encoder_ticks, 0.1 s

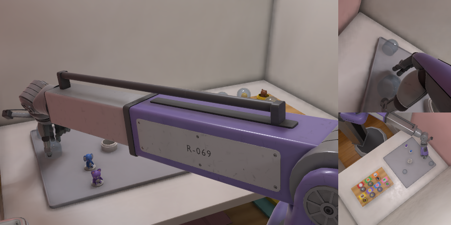R joints 10 82 244 -31 -59 57, 829 -213 39, -1 0 -100, 55 -84 0, 65, tips 15 8 122, 24 91 123, 6 87 123, -8 31 78, -18 32 70. Torso joints 641. Base. Camera 60 447 605, 44 -78 -43, -87 -49 0
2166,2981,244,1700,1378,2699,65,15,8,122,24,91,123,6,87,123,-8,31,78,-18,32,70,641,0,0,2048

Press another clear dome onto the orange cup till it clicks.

2165,2974,243,1693,1389,2709,50,15,15,122,24,80,123,6,76,123,-8,31,77,-18,32,70,641,0,0,2048
